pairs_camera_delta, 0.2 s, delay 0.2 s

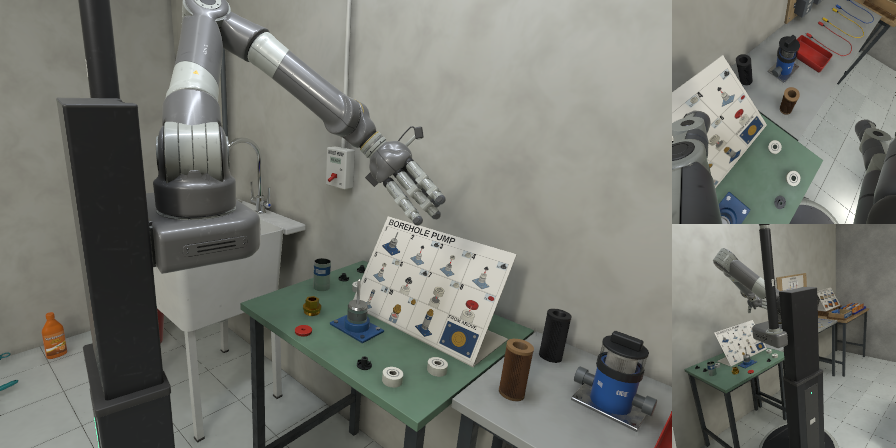R 217 -43 996, 70 72 -3, -22 17 -96, 152, tips 0 -93 176, 30 122 159, 0 90 178, -30 122 159. Base. Camera 659, 4 -95 -30

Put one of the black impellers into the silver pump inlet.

position x=-64 y=+8 z=+110 rotation rx=+4.2 ry=-15.4 rz=+3.5 thumb thumb_x=+0 thumb_y=+0 thumb_z=+0 index index_x=+0 index_y=+3 index_z=-3 middle middle_x=+0 middle_y=+0 middle_z=+0 ring ring_x=+0 ring_y=+3 ring_z=-3 | base forward=+0 left=+0 turn_left=+0.0
